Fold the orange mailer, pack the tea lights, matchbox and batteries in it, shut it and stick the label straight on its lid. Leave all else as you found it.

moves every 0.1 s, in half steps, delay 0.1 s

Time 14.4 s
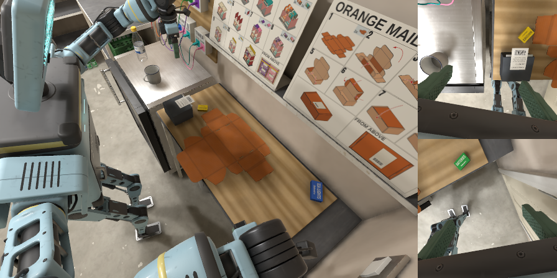C555 R522636260499600500535501406109e449585237 L458635468499600500536500407109e392613485

R500450549489514488495 L521496461516498492496e508464490
R496428573485522483500 L526494448523498486500e512454484
R490418587486528477495 L528498439525500483495e517450479
R481414594487532472500 L530496432526500481500e520448474
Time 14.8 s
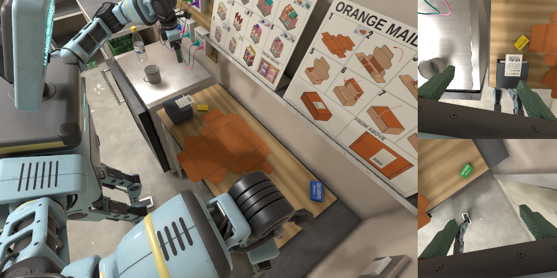C555 R522624272509599491522489403097e448577242 L463634459507599514537510408098e394606483

R469414589488534470492e472440542 L530498426527500478495e531456467
R458418571493540465500e470462518 L525500423526504475500
R449422549500544459492e462476496 L521504422526506473494
R440432507509550456500e444486469 L516508419525510469500
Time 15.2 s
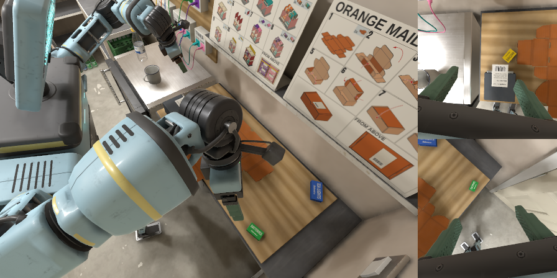C555 R514606290529593478490480403083e442565251 L469634443524591533539522410087e400597477

R437442465519554456492 L512510418524512467494
R441466422531554459500 L508514419522516467500
R448494396538552465494 L505520422521520468493
R461524399540544477500 L498524430517522471500
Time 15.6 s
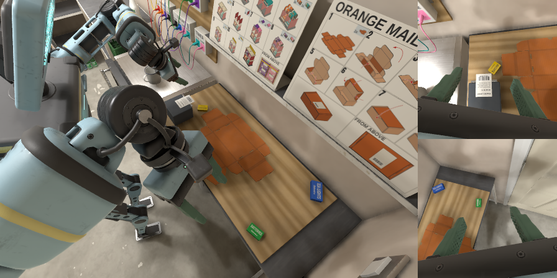C555 R501595279549584477449506414068e428566238 L472637425549575545536529411075e408595469

R473542412538534486500 L495526439514524474500
R483542434531526492495 L495524456509522479493
R493528465520516497500 L495514472505516488500e508500492
R498518486510508499500 L496508485503510495500
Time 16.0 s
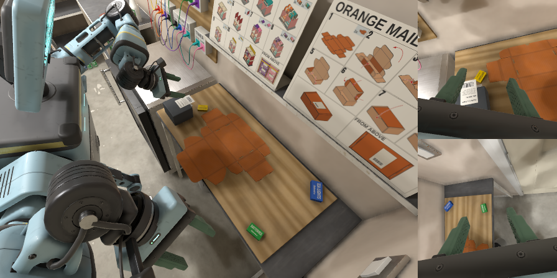C555 R496602263554583486434532432062e422592219 L471642414568561542528532409067e414597464

R498516492506504500500 L496506491501508496500
R497516490506504500500 L495508489501508496500
R499516490508504500500 L497506488501506498500
R499514490508504500500 L496506486501506498500
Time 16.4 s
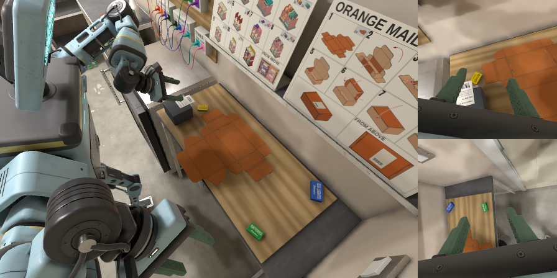C555 R495606260554583490431537438062e424601216 L470644410573557537522532408067e415597463

R499514490508504500500 L496506486503508495500
R500514494506504498500 L497506488503508495500
R502510499504502499500e501516498 L497508488501508496500
R499510496506504500500e462478489 L497508488501508498500
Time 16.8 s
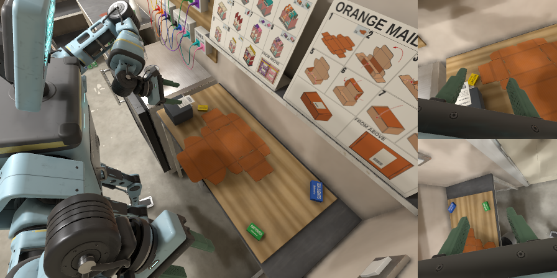C555 R495609259555583494430541442062e430613216 L469645407577554534518533407067e416598462

R497520488512506499496e433472482 L494506483503510495494
R504538491522506498500e419476482 L492514469504520491500
R512552497532508498500e418478486 L491520457503528489500
R519564510539508498495 L495520448503534489496
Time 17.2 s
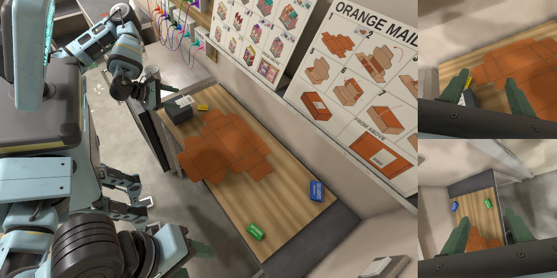C555 R496615258555583502428549451058e417608213 L468648402583549525508534406061e418599461

R529580532550506501500 L503518439505542486500e507512496
R537590556557502504497 L509518430505546486500e509510494
R543584578554498509500 L503512423506550492500e504504493
R545572594549494512500 L492510423507550496500e501500498
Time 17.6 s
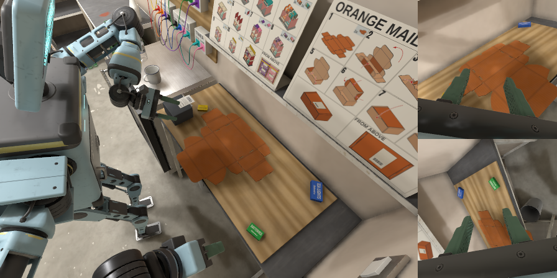C555 R503633267554578531425562476050e408609211 L468652387591540499482538409057e420602460

R544560606543492514500 L485510425508550498500e499496498
R538548614537490515500 L478512425511548501500
R533538620531486517500 L471512427513548503500
R529532619525484518500 L464518433514548507500e500480492
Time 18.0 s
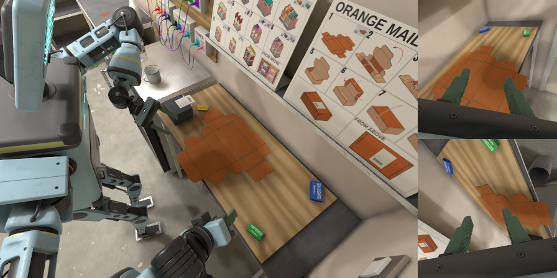C555 R511644287544571555420559489050e424616213 L465654373587540471454544423057e420601458

R526524623522484519500 L455522439517548508500e500468484
R520520625518484520500 L450524449521544509500e501464479
R514518625514482521500 L452526459521540509500e501464479
R510514626509482520500 L460522467519536508500
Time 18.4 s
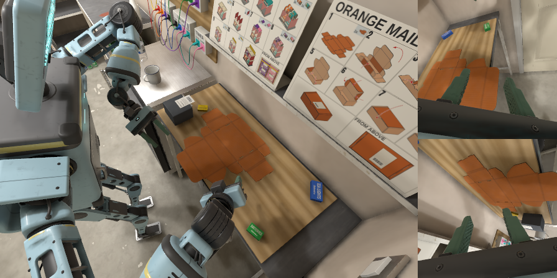C555 R517650318523565573412546487050e446628224 L454659358568552447426550454057e421595455

R508516626507484521500e585534587 L469520477519530508500
R508510626507486519500e576524594 L480514487514520505500
R506508627505488517500e570520602 L490506492507510502500
R502514628500490516500e563516606 L498502499
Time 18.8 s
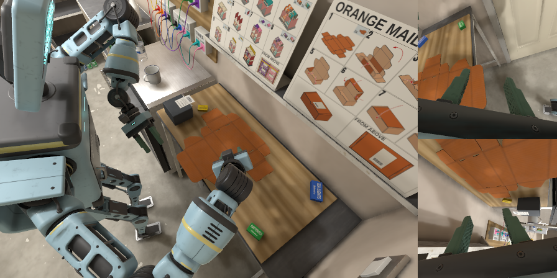C555 R519653346504563578408533478050e465636243 L448663353554561442417550475057e421588449

R500518628496492517500e554510612
R499524624494494518500e545506616
R496530621490496517500e535500619
R495544617484498517500e526498623
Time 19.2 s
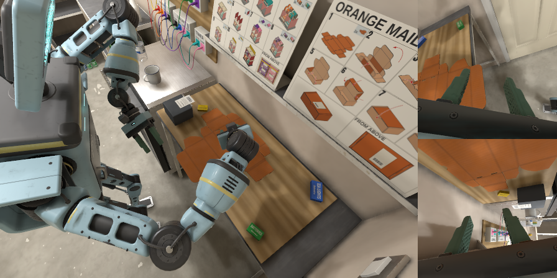C555 R519657374490565576406519471050e478638269 L448663353554561442417550476057e421587448

R496556613479502516500e515496628
R497560598479506514500e504494617
R498556571482508509500
R500542541485506504500
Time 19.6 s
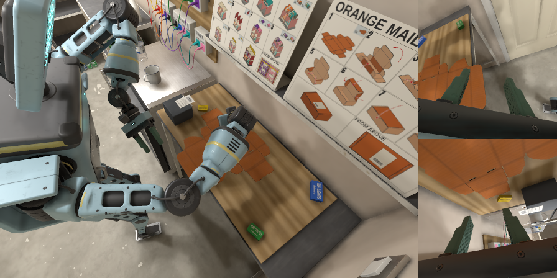C555 R517670397483574565404503471050e482637297 L448663353554561442417550476057e421587449

R502520516
hold
R499502498500502500500
hold
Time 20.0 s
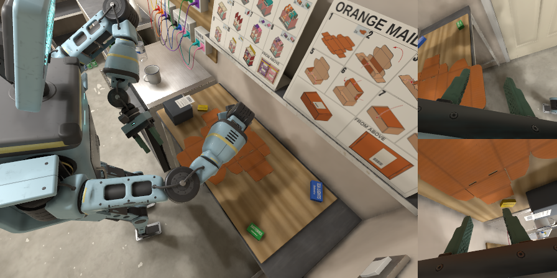C555 R518674401483577562404500473050e481637305 L448663353554561442417550476057e421587449

hold
B500499501
B500495505
B501489512
B502483520
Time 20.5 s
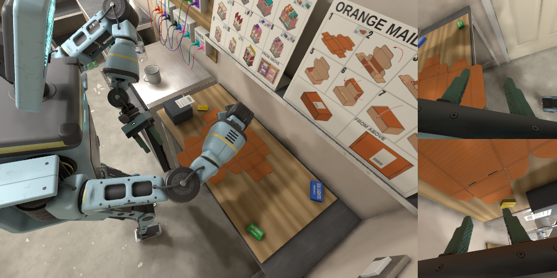C555 R517674401483577562404500473050e481637305 L448663353554561442417550475057e420587448

B502477526
B502473530
B503469534
B504467537
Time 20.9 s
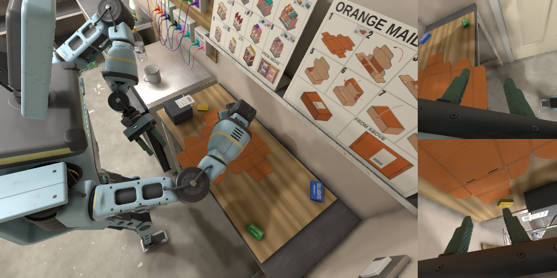C555 R517674403478577560406500466050e489637305 L452663350558561446419550469057e417587443

R502500499 B504466539
B503467537
B503468536
B503472533
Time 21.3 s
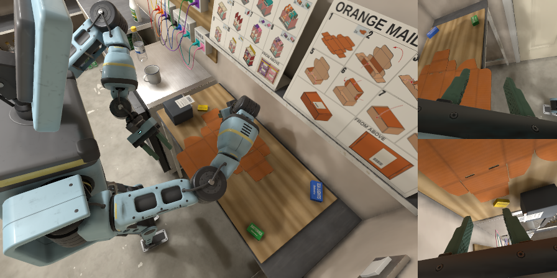C555 R517674407471577557411500455050e500637306 L459663346564561454423550460057e413587435

B502476528
B502480522
B501485516
B501492510
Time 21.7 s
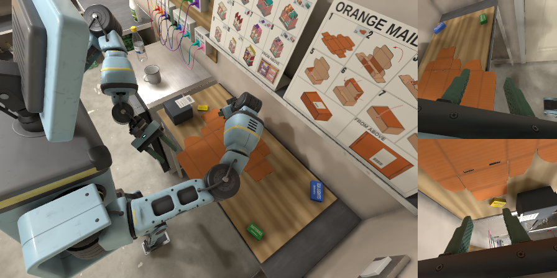C555 R517674409467577555415500448050e508637307 L463663344568561459427550454057e410587428

hold
hold
hold
hold
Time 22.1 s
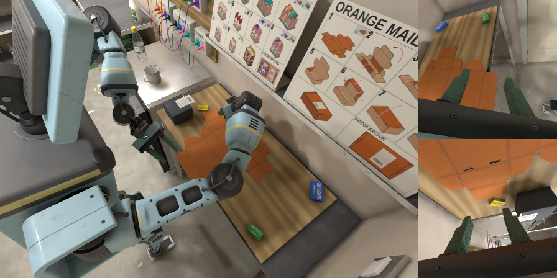C555 R517674410466577554416500446050e510637308 L464663344569561461428550452057e410587427

hold
R500532500 L502532499
R498562501 L500564500
R498580501 L500580500e534582505
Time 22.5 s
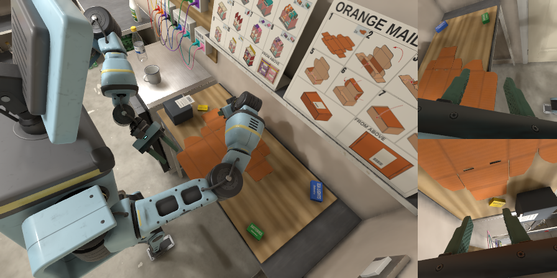C555 R516676410466577554416501446050e510638308 L464666344569561461428550452057e411590428

R501576502500498500500 L502578499
R498568501 L501570498
R498552501 L499554498
R500528500 L498528501
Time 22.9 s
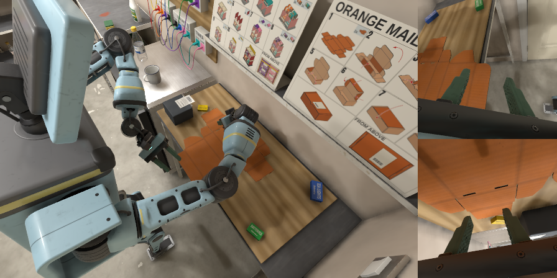C555 R516691410465577553416500445050e507647309 L465681344569561461428550452057e417608429

L498510501
L500500500
hold
hold
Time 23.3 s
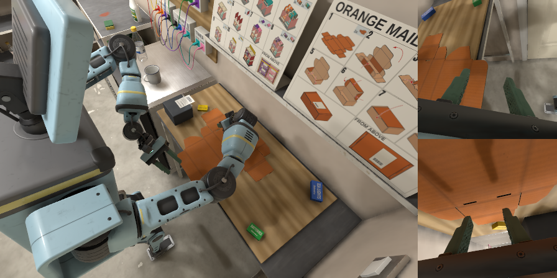C555 R516696410465577554416500445050e506648310 L465686344569561461428550452057e418612430

hold
R494518500
R490532501500498500500
R492532500
R500520500
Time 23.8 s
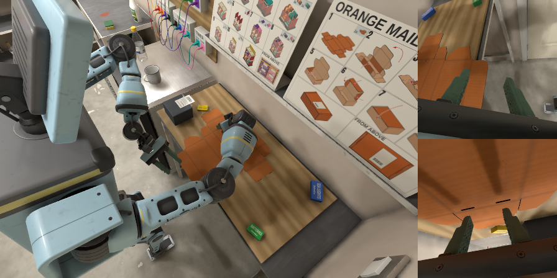C555 R515699410465577553416500445050e505650310 L465686344569561461428550452057e418612430

R502516499
R500512500
R500510500
R500510500
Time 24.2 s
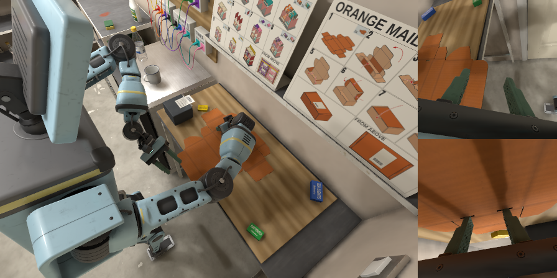C555 R515703411464576554417500445050e504652311 L465686344569561461428550452057e418612430

hold
R499510498500500500496
hold
hold
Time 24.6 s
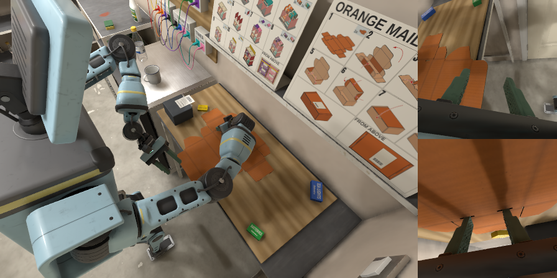C555 R515703411464576554417500445050e504652311 L465686344569561461428550452057e418612430

R502510499498500499496
hold
R502510499498500499496
hold
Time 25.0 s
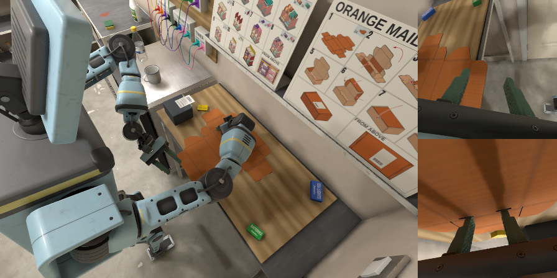C555 R515703410464576554417500445044e504652311 L464686344569561461428550452057e418612430

R500510500499500498496
hold
R500510500498500499496
hold
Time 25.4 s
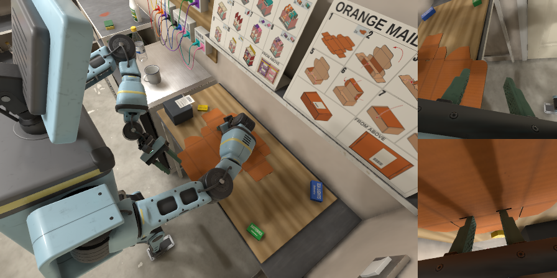C555 R515703410464576554417500445040e504652311 L465686344569561461428550452057e418612430

R500510500499500498496
hold
R498510499498500499496
hold
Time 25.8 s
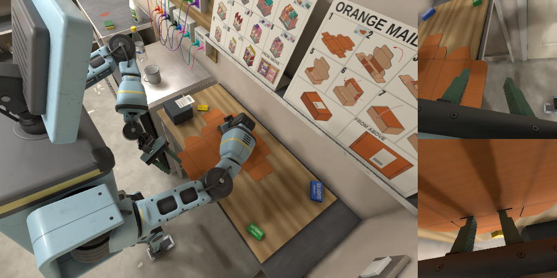C555 R515703411464576554417500444038e504652311 L465686344569561461428550452057e418612430

R498510499499500498496
R498510499500500500506
hold
hold
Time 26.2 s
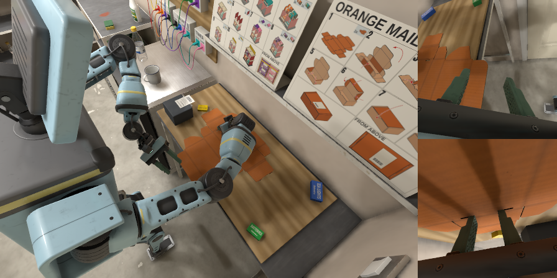C555 R515703411464576554417500445035e504652311 L465686344569561461428550452057e418612430

hold
R476506479498478499500
R453502456498458499500e509498485
R443502440498446501500e510498483
R441500433498438501500e509500485
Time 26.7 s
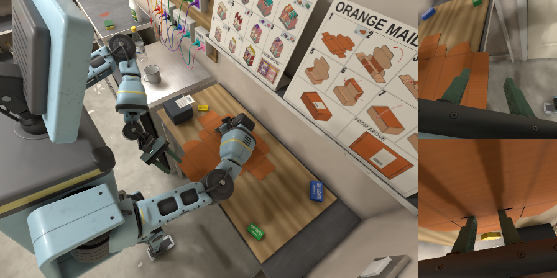C555 R510703406457576548426500433036e505652309 L465686344569561461428550452057e418612430

R444500428498436501500e507502486
R449500424498438501500e507502486
R453500421498438501500e505500486
R460500419498438501500e505498488
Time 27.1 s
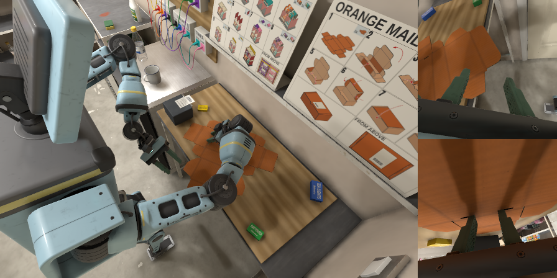C555 R498703391440577523464500407035e507652305 L465686344569561461428550452057e418612430

R466500418499438502500
R471500421499438502500
R479500421498438501500
R486500421498438501500
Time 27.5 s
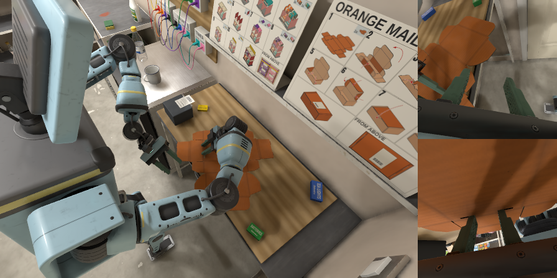C555 R491703375436577497505500400035e508652302 L465686344569561461428550452057e418612430

R490500422500438500500e509488487
R495500425500438500500e516470490
R502498429498440501500e517452495
R508498434498440501500e516444500
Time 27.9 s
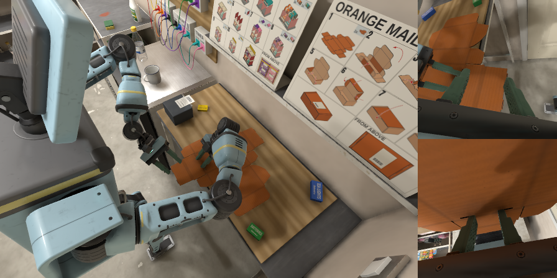C555 R488703355447577465556501417035e510649299 L465686344569561461428550452057e418612430

R512498437499440498500e515440502
R516500442500440500500e512442505
R522500449500438500500e506444509
R523500455500438500500e504454507
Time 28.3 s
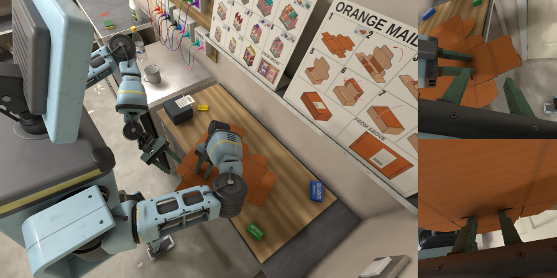C555 R490703341468577444587500451035e514636299 L465686344569561461428550452057e418612430

R525498460500440500500e502468501
R526500466499440498500e503480497
R526500475499438498500e501484498
R526500481498440501500e501484498
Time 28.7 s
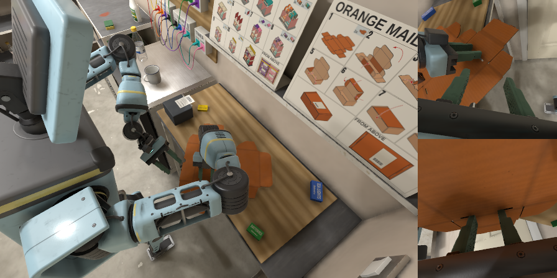C555 R495703333494577436600500491035e515629299 L465686344569561461428550452057e418612430

R526498487500442500500
R523502492500444500500
R518502499500454500500
R515502502500466500500
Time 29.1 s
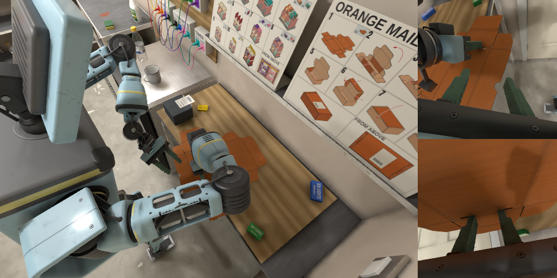C555 R502703329526577441591500541035e515625298 L465686344569561461428550452057e418612430

R508500500500480500500
R502500499500494500510
R500498500500500500506
R498496501500500500504
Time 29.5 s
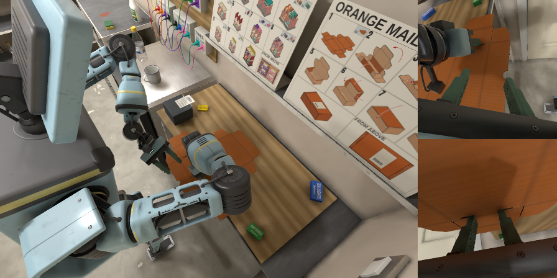C555 R504704329536577447583500556041e515624298 L465686344569561461428550452057e418612430

R498488501
R501480504502502501500
R512464522512502507500
R525454541525500516496
